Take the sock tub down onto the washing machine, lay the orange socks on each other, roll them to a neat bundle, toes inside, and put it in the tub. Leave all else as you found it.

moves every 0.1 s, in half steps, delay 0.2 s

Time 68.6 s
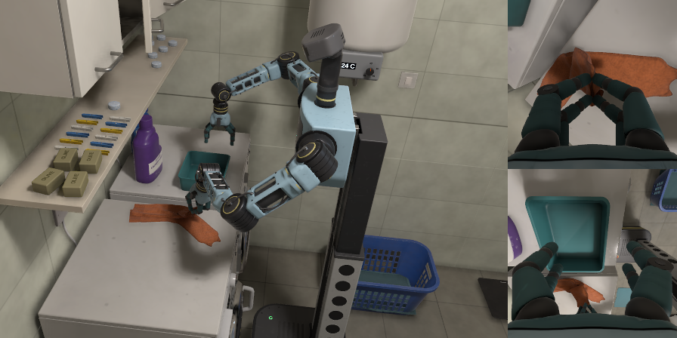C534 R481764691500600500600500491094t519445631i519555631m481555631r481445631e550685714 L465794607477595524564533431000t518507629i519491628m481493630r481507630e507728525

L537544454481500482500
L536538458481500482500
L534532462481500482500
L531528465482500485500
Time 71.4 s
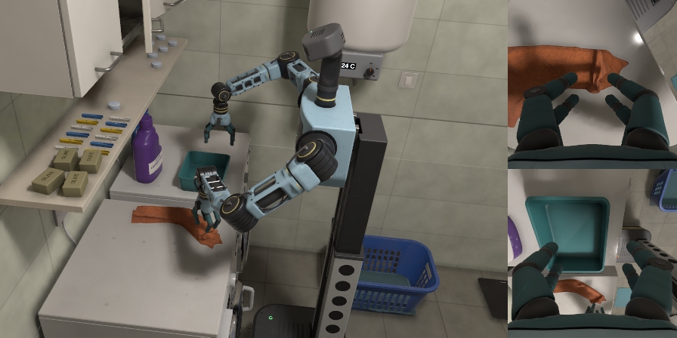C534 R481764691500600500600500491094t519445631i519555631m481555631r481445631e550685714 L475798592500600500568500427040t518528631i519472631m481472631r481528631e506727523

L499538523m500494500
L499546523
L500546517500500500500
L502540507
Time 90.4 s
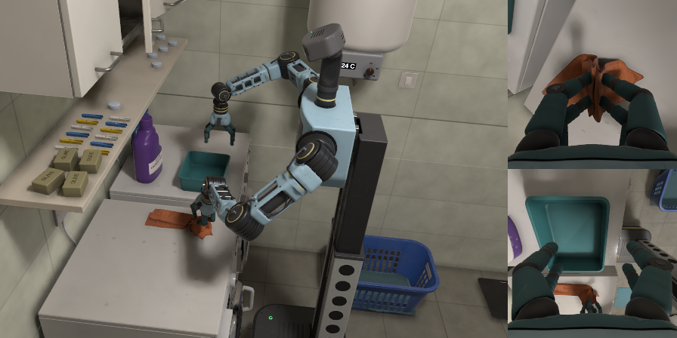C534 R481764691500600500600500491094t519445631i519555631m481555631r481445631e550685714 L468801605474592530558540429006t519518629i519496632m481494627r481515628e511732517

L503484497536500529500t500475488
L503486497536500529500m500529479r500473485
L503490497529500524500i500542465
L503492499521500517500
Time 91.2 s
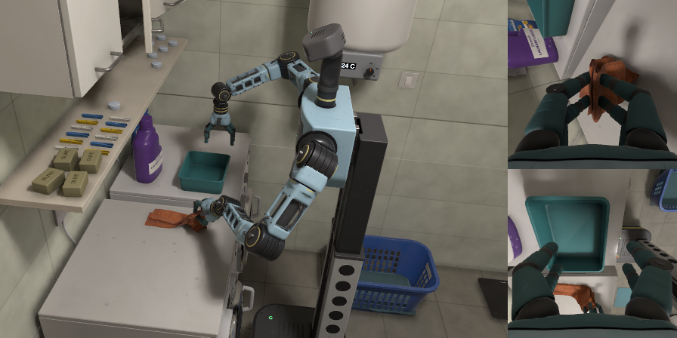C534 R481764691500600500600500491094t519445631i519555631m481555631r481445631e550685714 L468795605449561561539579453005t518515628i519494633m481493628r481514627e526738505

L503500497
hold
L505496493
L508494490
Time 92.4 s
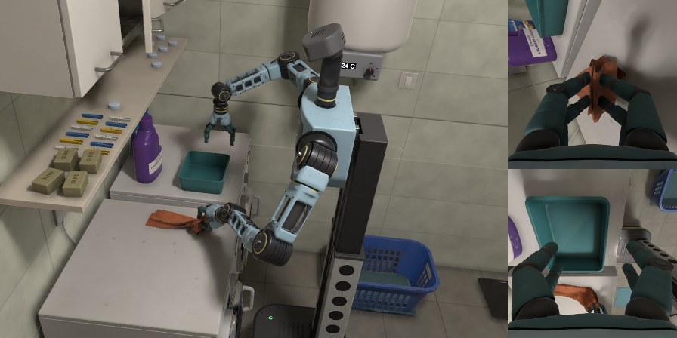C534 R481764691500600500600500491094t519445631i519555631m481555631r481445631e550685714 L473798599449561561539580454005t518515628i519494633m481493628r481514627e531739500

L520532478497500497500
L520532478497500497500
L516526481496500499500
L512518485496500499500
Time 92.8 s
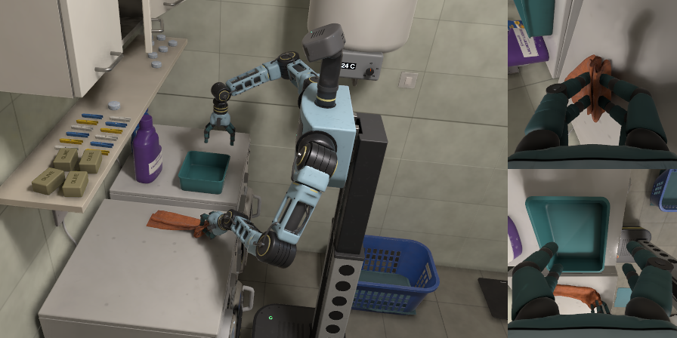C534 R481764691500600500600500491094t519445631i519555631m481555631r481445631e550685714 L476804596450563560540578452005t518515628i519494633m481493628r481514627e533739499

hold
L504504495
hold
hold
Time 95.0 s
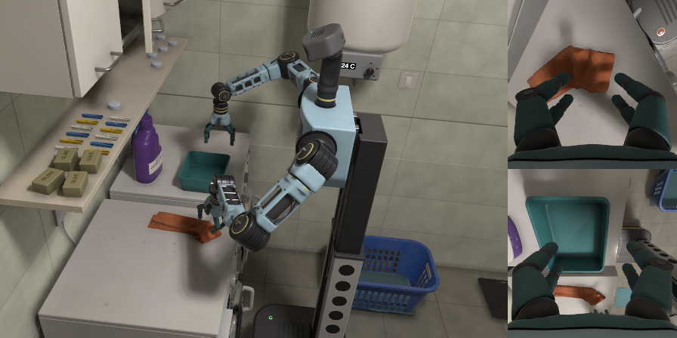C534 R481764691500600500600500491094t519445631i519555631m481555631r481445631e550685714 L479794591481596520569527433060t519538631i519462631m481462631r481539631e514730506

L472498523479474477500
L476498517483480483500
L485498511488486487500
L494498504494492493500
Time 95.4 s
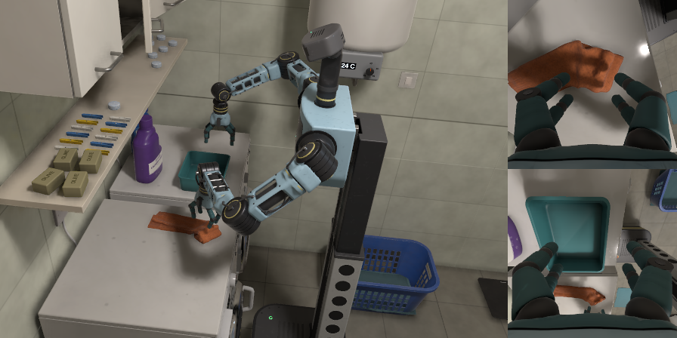C534 R481765691500600500600500491094t519445631i519555631m481555631r481445631e550685714 L473793595496600504582506443060t519538631i519462631m481462631r481539631e508729522

hold
L501498498
hold
hold
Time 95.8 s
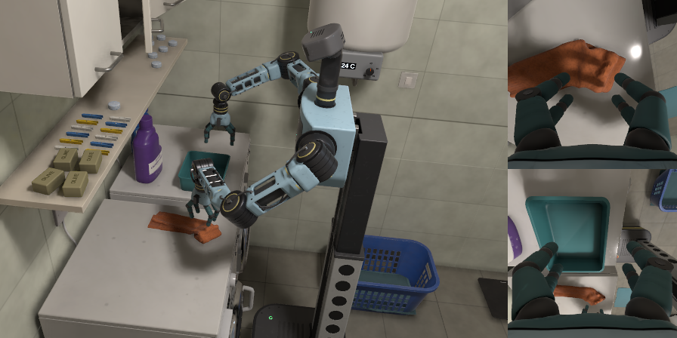C534 R481764691500600500600500491094t519445631i519555631m481555631r481445631e550685714 L472793596500600500585500447060t519538631i519462631m481462631r481539631e506728528

L499506502500506500500t500508500i500493500m500492500r500507500
L498516506500512500500
L495530513500524500500m500493500
L493542519499530502500t500502500
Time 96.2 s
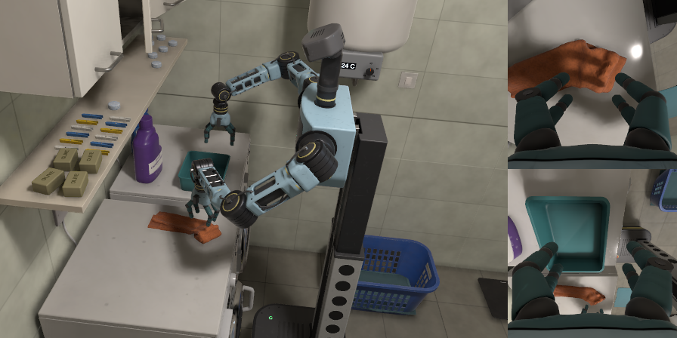C534 R481764691500600500600500491094t519445631i519555631m481555631r481445631e550685714 L471794597500600500584500445066t519541631i519459631m481459631r481541631e506728529

L493548519499532502500
L494548515500526500500
L499546508502518501500
L501544503
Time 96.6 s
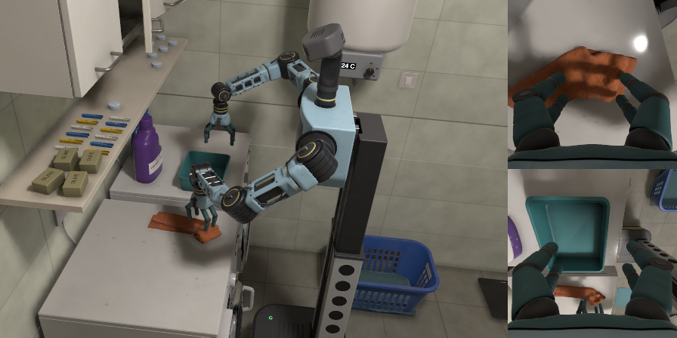C534 R481764691500600500600500491094t519445631i519555631m481555631r481445631e550685714 L470802600500600499573500432074t519545631i519455631m481455631r481545631e506728534

L501534498
L503524499
L503514499
hold
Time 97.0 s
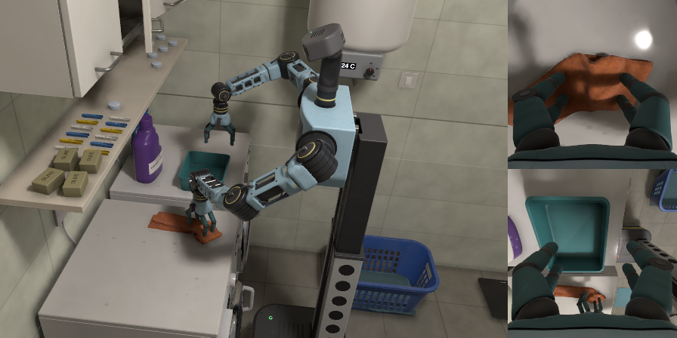C534 R481764691500600500600500491094t519445631i519555631m481555631r481445631e550685714 L469809601500600500569500428074t519545631i519455631m481455631r481545631e508729539

L501506496
L501506496
Lr500500501
Lt500495500i500506500m500505500r500494500
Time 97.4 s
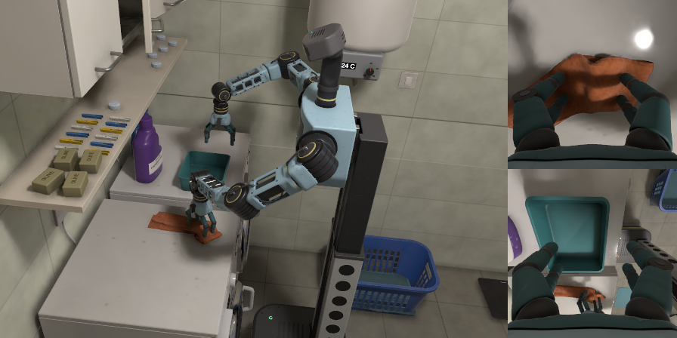C534 R481764691500600500600500491094t519445631i519555631m481555631r481445631e550685714 L470809601500600499569499427074t518546631i519455631m481455631r481546631e508729540

hold
L501506498t500495500m500505500
Lt500494500i500506500m500505500r500494500
Li500505500m500505500
Lt500494500i500505500m500505500r500494500
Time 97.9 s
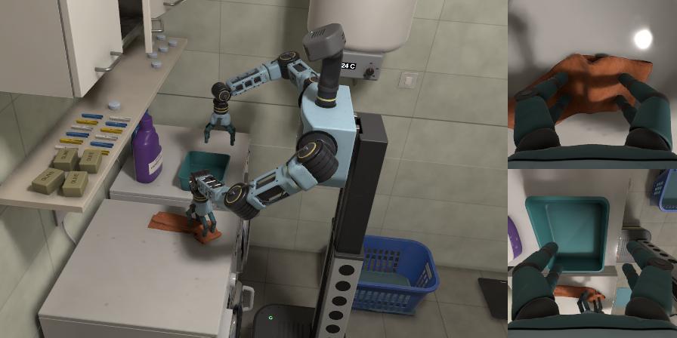C534 R481764691500600500600500491094t519445631i519555631m481555631r481445631e550685714 L470809601501600499569499428068t518544631i519460631m481458631r481543630e508729540

Lt500494500i500505500m500505500r500494500
Lt500494501i500505500m500505500r500494501
Lt500494501i500505500m500505500r500494501
Lt500494501i500505500m500505500r500499501
Li500505500m500505500
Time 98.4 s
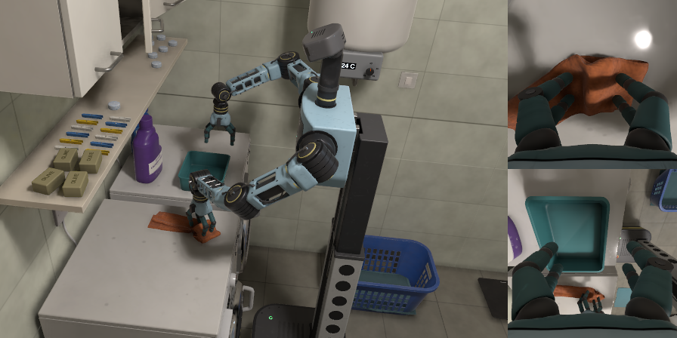C534 R481764691500600500600500491094t519445631i519555631m481555631r481445631e550685714 L470809601501600499569499428057t518539630i519466631m481465631r481539630e508729540

Lt500495500i500505500m500505500
Lt500495500i500505500m500505500
Li500505500m500505500
Lt500499500i500505500m500505500
Li500505500m500505500
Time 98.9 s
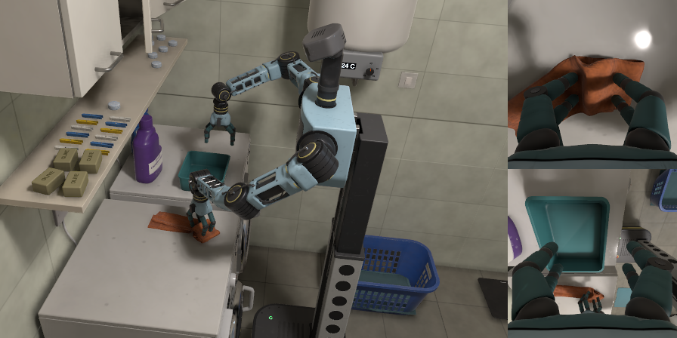C534 R481764691500600500600500491094t519445631i519555631m481555631r481445631e550685714 L470809601501600499569499427045t518535631i519474631m481472631r481538631e508729540

Li500504500m500505500
Li500504500m500505500
Li500504500m500505500
Lt501500500i500504500m500505500
Li500504500m500505500
Li500504500m500505500
Li500504500m500505500
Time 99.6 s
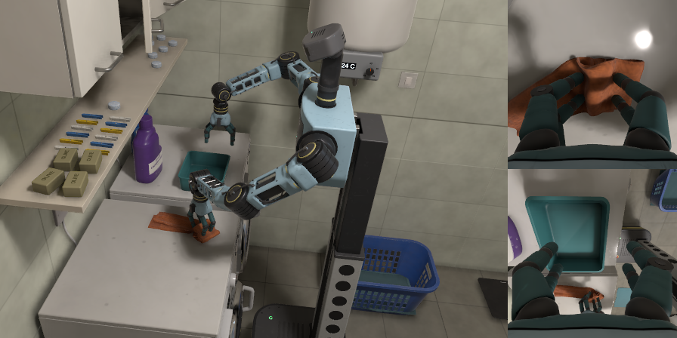C534 R481764691500600500600500491094t519445631i519555631m481555631r481445631e550685714 L469809601501600499569499428039t518536631i519481631m481480631r481538631e508729540

Li500504500m500505500
Li500499500m500505500
Lm500505500
Lm500505500
Lt500500501m500506500
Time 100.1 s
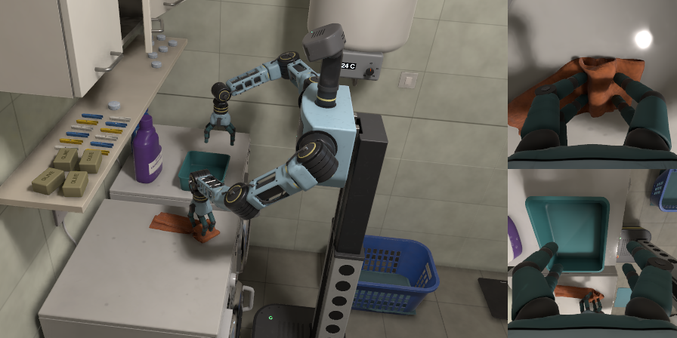C534 R481764691500600500600500491094t519445631i519555631m481555631r481445631e550685714 L469809601500600499569499427035t519536631i519485631m481487631r481538631e508729540

hold
Lm500506499
Lm500506499
Lm500506500
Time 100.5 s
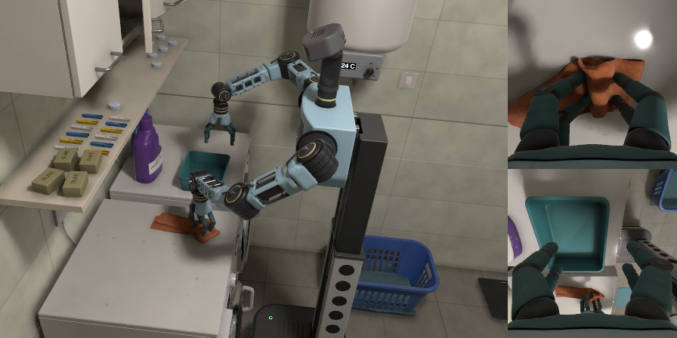C534 R481764691500600500600500491094t519445631i519555631m481555631r481445631e550685714 L469809601500600499569499427037t519536631i519483631m481492632r481539631e508729540

Lm500505500
Lt500494500i500508498m500507497r500491500
Lt500482497i500523490m500521486r500473495
Lt500471492i500536479m500532474r500458486
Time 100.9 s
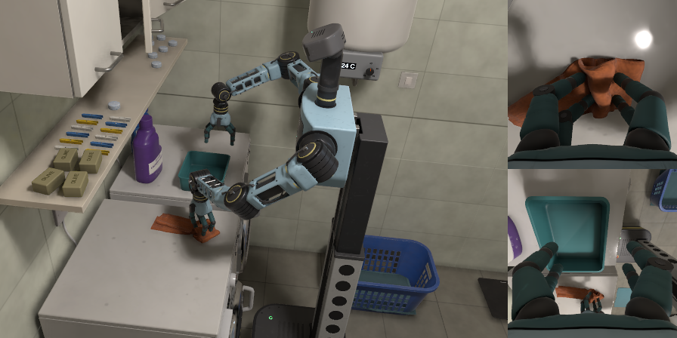C534 R481764691500600500600500491094t519445631i519555631m481555631r481445631e550685714 L469809601500600499569499427037t519536631i519483631m481497631r481539631e508729540

Lt500470490i500535476m500533472r500457482
Lt500476491i500526482m500529476r500460481
L500504500
hold
L499504502t500477491i500525482m500528475r500460481
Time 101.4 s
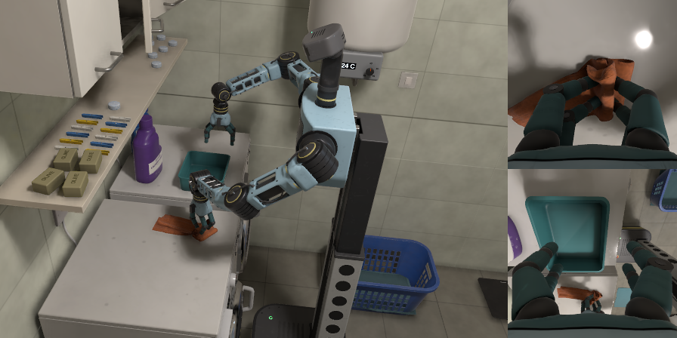C534 R481764691500600500600500491094t519445631i519555631m481555631r481445631e550685714 L469809601500600499569499428004t519522629i519502624m481507627r481527630e508729540

hold
L497504501i500525481
L497506501
L497506501t500476490
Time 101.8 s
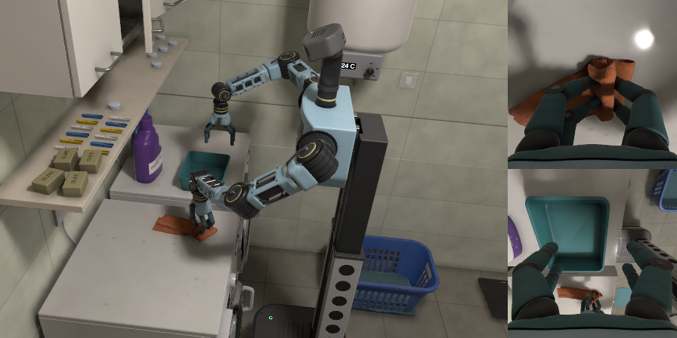C534 R481764691500600500600500491094t519445631i519555631m481555631r481445631e550685714 L469809602500600499569500428004t519522629i519502625m481507627r481527630e508729541

hold
L498504499
L497504501
hold
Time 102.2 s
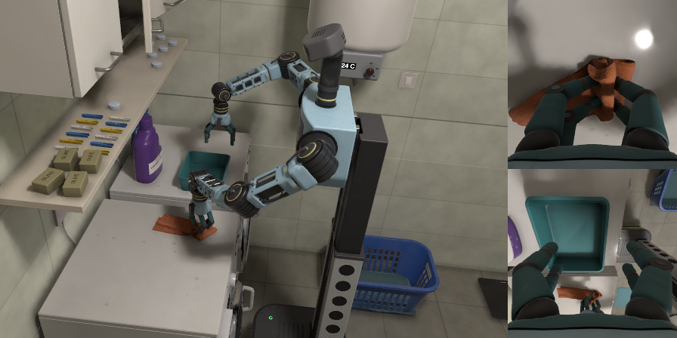C534 R481764691500600500600500491094t519445631i519555631m481555631r481445631e550685714 L469809602500600499569499428004t519523629i519502625m481507627r481527630e508729542

L497504501
L497506501
L499506502
L499504502
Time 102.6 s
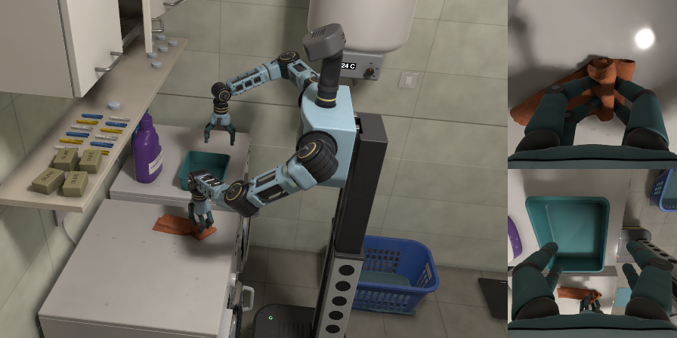C534 R481764691500600500600500491094t519445631i519555631m481555631r481445631e550685714 L468809602500600499569499427004t519523629i519502625m481507627r481527630e508729542

L497504501
L497504501
L497504501
L497504501
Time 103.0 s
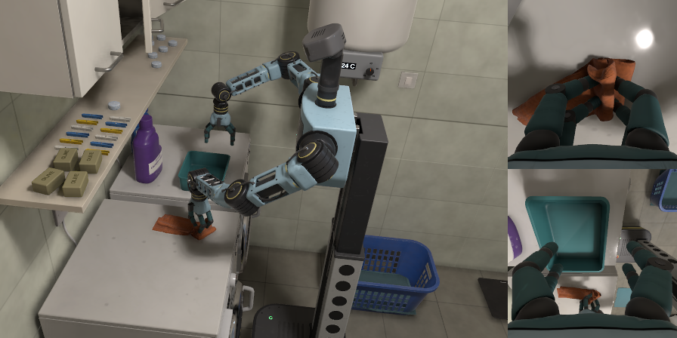C534 R481764691500600500600500491094t519445631i519555631m481555631r481445631e550685714 L468809603500600499569499427004t519523629i519502625m481507627r481527630e508728544

L497502501505500504500
L500496500509500510500
L501488498519500518500e497508441
L501480496527500525500e500512418
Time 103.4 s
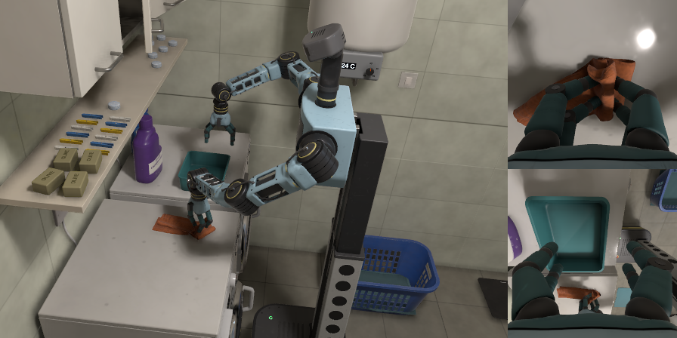C534 R481764691500600500600500491094t519445631i519555631m481555631r481445631e550685714 L467809604499600500569501427004t519522629i519502625m481507627r481527630e508728544

L503474497532500528500
L504470495533500530500r500459480
L503470497533500530500
L505474498535500531500
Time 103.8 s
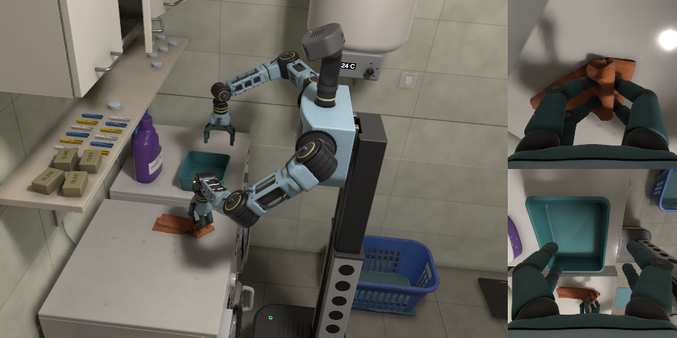C534 R481765691500600500600500491094t519445631i519555631m481555631r481445631e550685714 L466806604485598515567521429004t519522629i519502626m481507627r481527630e508730532

L505478498535500531500i500526479m500529474
L505482498535500531500
L504484495533500530500
L504486495533500530500
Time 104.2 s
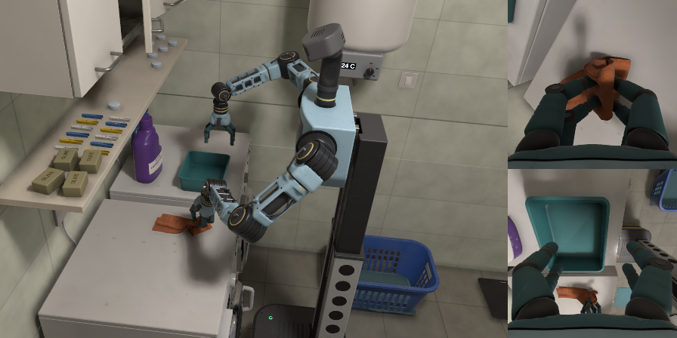C534 R481764691500600500600500491094t519445631i519555631m481555631r481445631e550685714 L466801604467588534561547436004t519522629i519501626m481506628r481526630e512733518

L507488494531500529500
L507492492528500526500
L514502486522500521500
L518512481514500514500i500527478m500530473
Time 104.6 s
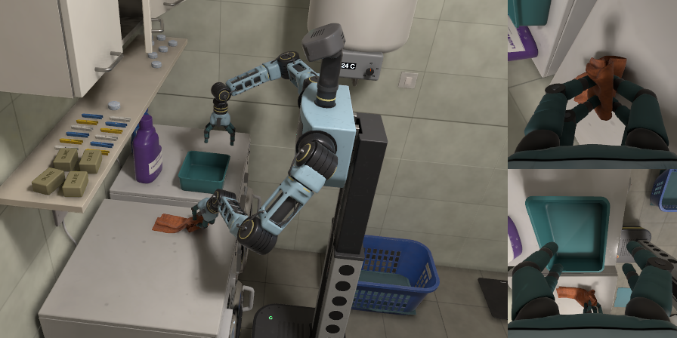C534 R481764691500600500600500491094t519445631i519555631m481555631r481445631e550685714 L466799604453573549550569447004t519521629i519501626m481506628r481526630e520736510

L524522477508500507500
L525526473
L526528472
L526528472
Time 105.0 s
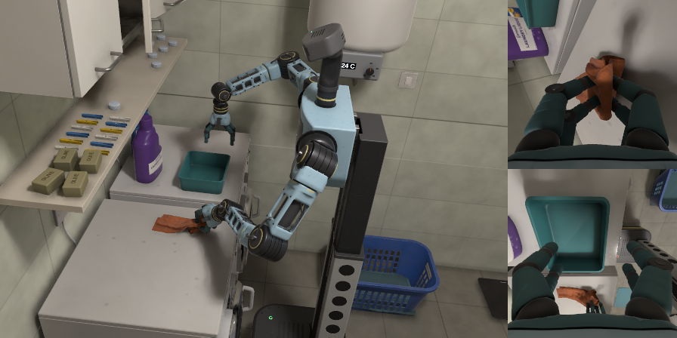C534 R481764691500600500600500491094t519445631i519555631m481555631r481445631e550685714 L469801601447565555545576453004t519521629i519501627m481506628r481526630e528739505

L521522478
L515518482
L509510488
hold
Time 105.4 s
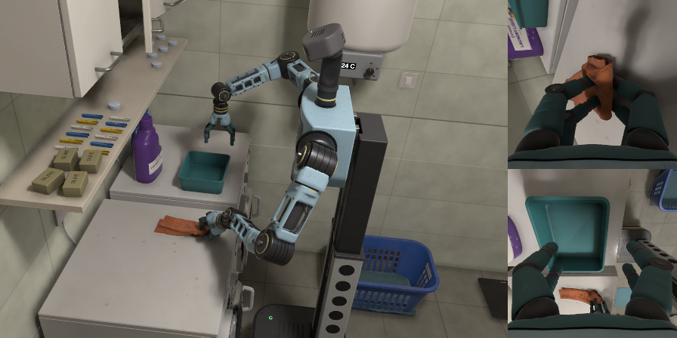C534 R481764691500600500600500491094t519445631i519555631m481555631r481445631e550685714 L473805597447564555544576453004t519521629i519501627m481506628r481526630e532741503

hold
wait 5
L503496499500500500500t500479492i500524482m500526477r500463483
L503492497498500499500t500493498i500503496m500504494r500479493
L503484497497500497500t500510502i500474504m500470503r500502500e481488493
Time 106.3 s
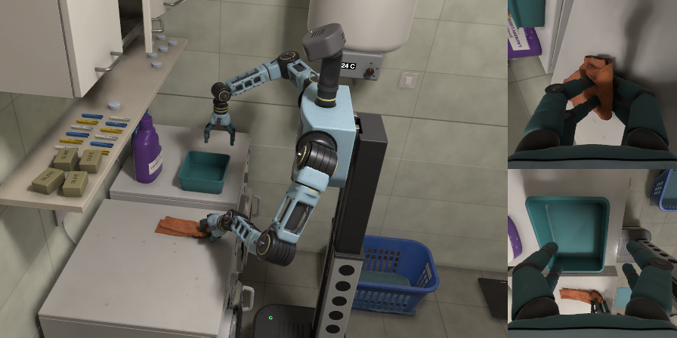C534 R481764691500600500600500491094t519445631i519555631m481555631r481445631e550685714 L474806596447565555544576453004t519521629i519501627m481506628r481526630e534741502

L504478495496500494500t500518502i500461504m500460503r500513501
L509474488491500490500t500520502i500459503m500455501r500518501
L515472482485500488500t500512501i500474501m500470500r500515501
L519470479481500482500t500504500i500490500m500487499r500507500
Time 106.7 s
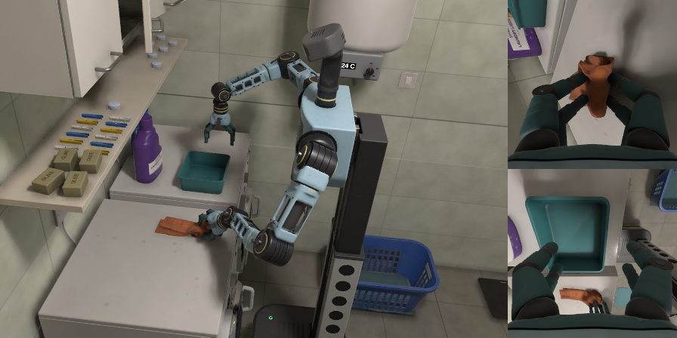C534 R481764691500600500600500491094t519445631i519555631m481555631r481445631e550685714 L474804596448566554546575452028t519528630i519484630m481487631r481526630e531739501

L521470478475500477500m500498500r500501500
L515468484472500472500t500499500i500501500
L510466491469500471500
L500466500467498468500
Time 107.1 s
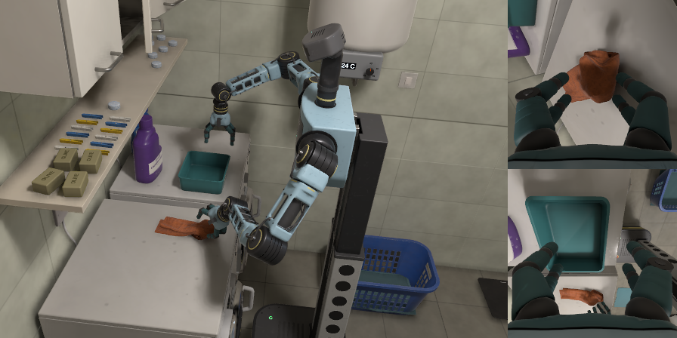C534 R481764691500600500600500491094t519445631i519555631m481555631r481445631e550685714 L478799592457578545554562443064t519540631i519460631m481460631r481539631e526735498

L494470504467494468500
L486478509472488468500
L480486512474482468500
L476492517476478469500
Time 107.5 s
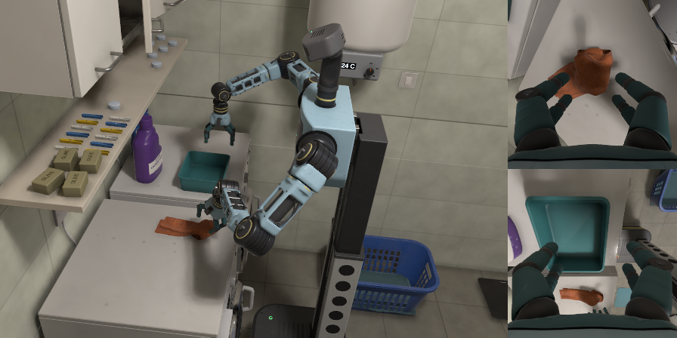C534 R481764691500600500600500491094t519445631i519555631m481555631r481445631e550685714 L478794592472592528565539435062t519539631i519461631m481461631r481539631e517731503

L474498518477476472500
L472500517479474472500
L475500514480476475500
L479498511484480481500
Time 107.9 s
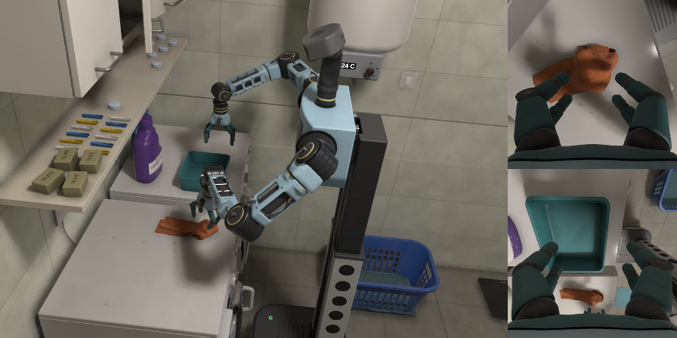C534 R481764691500600500600500491094t519445631i519555631m481555631r481445631e550685714 L473793595488599511579516441062t519539631i519461631m481461631r481539631e510730516

L488498508488486487500
L495498502494492493500
L499498497497496497500
hold
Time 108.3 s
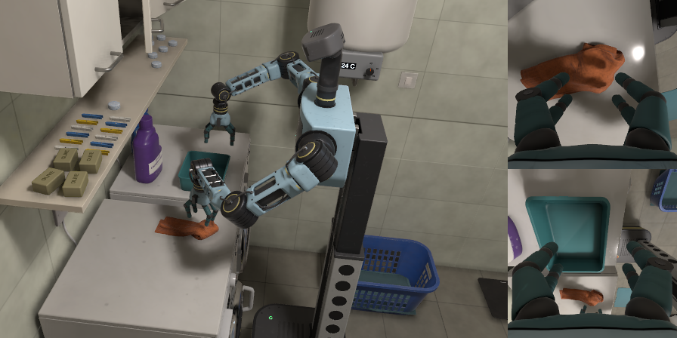C534 R481765691500600500600500491094t519445631i519555631m481555631r481445631e550685714 L470793597499600501586501449062t519539631i519461631m481461631r481539631e507728528

L501498498
hold
L500502500t500506500i500494500m500494500r500506500
L490514503500498500500t500509500i500491500m500491500r500509500
L478528506500494500500m500492500
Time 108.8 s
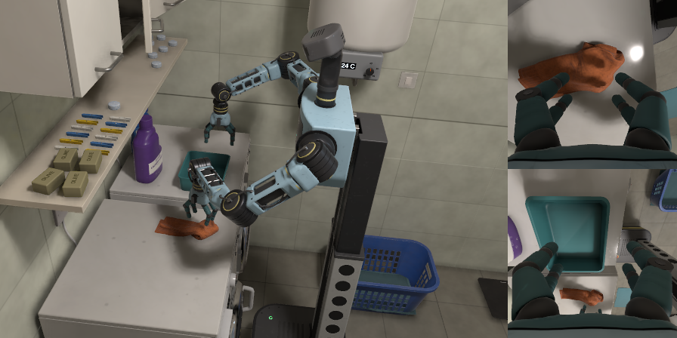C534 R481764691500600500600500491094t519445631i519555631m481555631r481445631e550685714 L470793597500600500587500450062t519539631i519461631m481461631r481539631e506728530

L468546511500492500500i500495500
L464558516501490503500
L474560511
L486554503501496503500
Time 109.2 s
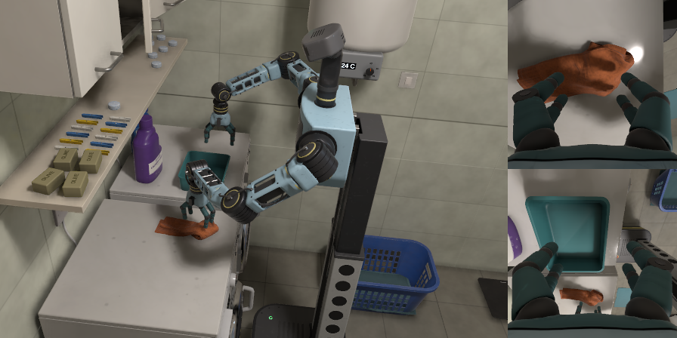C534 R481764691500600500600500491094t519445631i519555631m481555631r481445631e550685714 L466798598501600499588499453079t519548631i519453631m481453631r481547631e506728535

L496542499
L501528496
L503516499
hold
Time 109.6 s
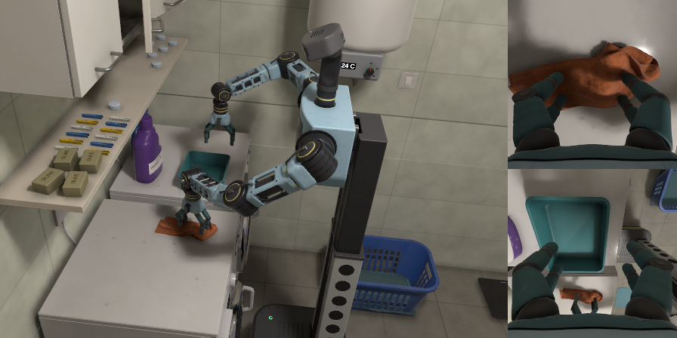C534 R481765691500600500600500491094t519445631i519555631m481555631r481445631e550685714 L462808600500600500590500456080t519548631i519452631m481452631r481548631e508728542

hold
hold
hold
hold
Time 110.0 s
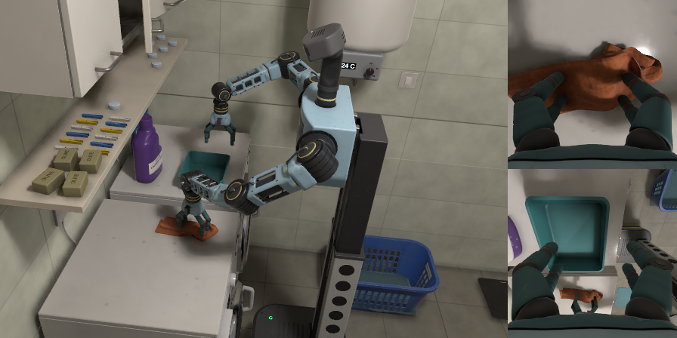C534 R481764691500600500600500491094t519445631i519555631m481555631r481445631e550685714 L462809600501600500590499455080t519548631i519452631m481452631r481548631e508728544

L503504497
Lt499499500
Lt500494500i500505500m500505500r500494500
hold
L501504498t500494500
Lt500494501i500505500m500505500r500494501
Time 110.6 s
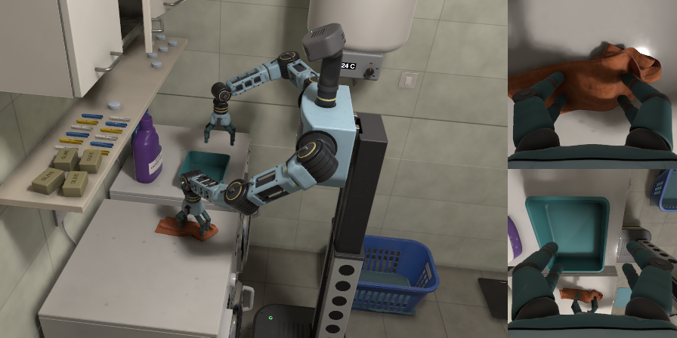C534 R481764691500600500600500491094t519445631i519555631m481555631r481445631e550685714 L462809600501600500590499455077t518547631i519454631m481454631r481547631e508728544

Lt500493501i500505500m500505500r500494501
Li500505500m500505500r500494500
Lt500494500i500505500m500505500r500495500
Lt500495500i500505500m500505500r500495500
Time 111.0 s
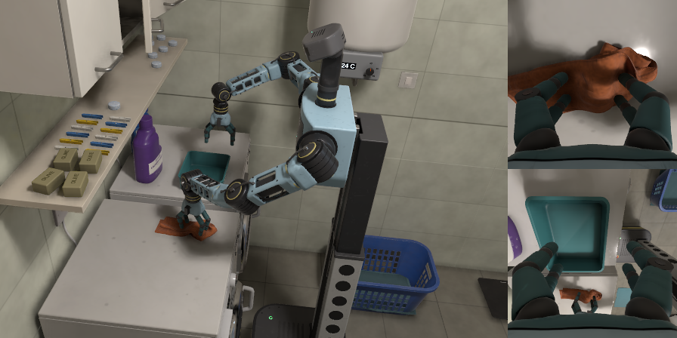C534 R481764691500600500600500491094t519445631i519555631m481555631r481445631e550685714 L462809600501600500590499455069t519543631i519459631m481459631r481542631e508728544

Lt500495500i500505500m500505500r500495500
Lt500495500i500505500m500505500r500495500
Lt500495500i500505500m500505500r500495500
Lt500495500i500505500m500505500r500495500
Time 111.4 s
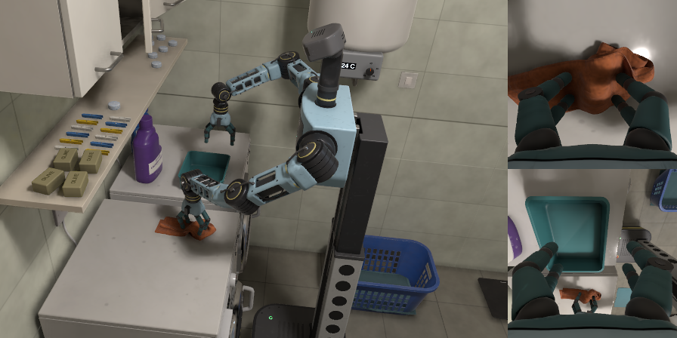C534 R481764691500600500600500491094t519445631i519555631m481555631r481445631e550685714 L462809600501600500590499455059t519539631i519464631m481465631r481538631e508728544

Lt500495501i500505500m500505500r500495500
Lt500495501i500505500m500505500r500495500
Lt500495501i500505500m500505500r500501500
Lt500501500i500505500m500505500r500501500
